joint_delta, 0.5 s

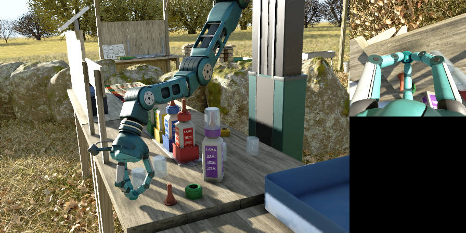R joints -30 39 49 11 -50 163, 569 295 838, 0 -1 -100, -74 -68 1, 21, tips 0 -20 150, 16 9 151, -16 9 151. Torso joints 719. Base. Camera 741 1091 1250, -34 -90 -26, -93 37 -5

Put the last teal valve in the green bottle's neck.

R521424812482268542485t500506497i490494494m509495495 B500500500
